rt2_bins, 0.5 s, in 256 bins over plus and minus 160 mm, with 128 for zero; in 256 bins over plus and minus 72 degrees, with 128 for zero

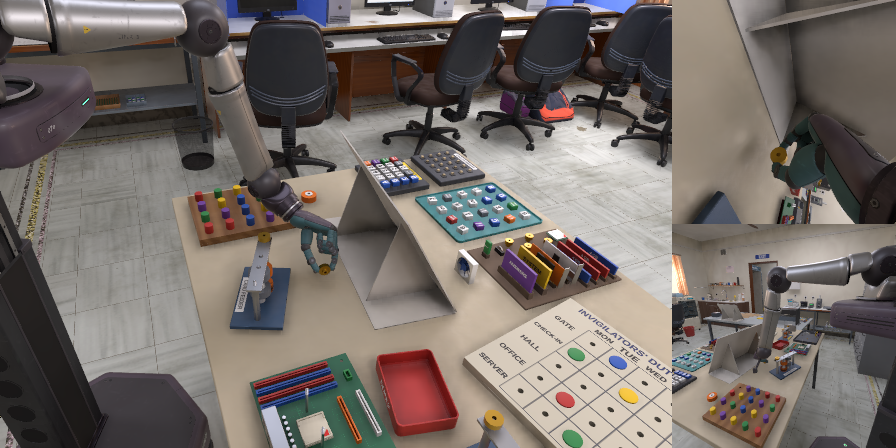R 594 112 43, 18 -68 -71, 97 25 0, 11, tips 15 28 124, 15 64 125, 7 44 65, -10 41 57, -22 41 52. Camera 604 -729 749, 1 82 -57, 100 1 4

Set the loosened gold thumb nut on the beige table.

0 128 128 132 128 128 128 255 128 128 128 128 128 128 128 129 127 128 130 127 128 128 128
